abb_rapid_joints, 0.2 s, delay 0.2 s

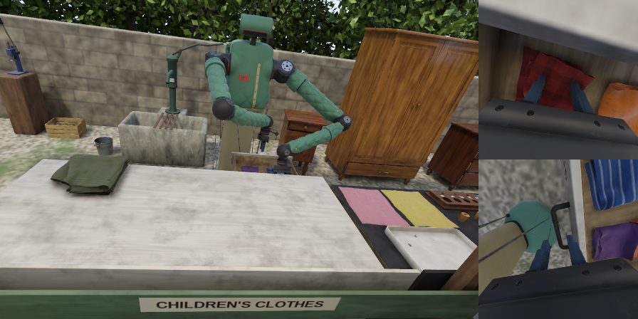R joints 77 -3 -125 127 55 -74 49, 269 148 787, 3 0 -100, 100 1 3, 33. L joints 44 54 -86 119 32 -70 75, 570 227 702, 29 0 -96, 1 -100 0, 49. Torso joints 762. Base. Camera 1838 -256 1565, -86 14 -48, 9 99 12
T_ROB_R: MoveAbsJ [76.9,-2.7,-125.2,127.1,55.5,-73.8,49.4], vmax, fine, tool0;
T_ROB_R: g_MoveTo 33.5;
T_ROB_L: MoveAbsJ [43.6,53.9,-86.0,118.8,31.9,-69.9,75.2], vmax, fine, tool0;
T_ROB_L: g_MoveTo 48.8;
Set_torso [762.1];
Set_base [0.0,0.0,0.0];

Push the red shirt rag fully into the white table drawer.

T_ROB_L: MoveAbsJ [43.9,54.5,-85.5,120.1,32.3,-70.5,75.2], vmax, fine, tool0;
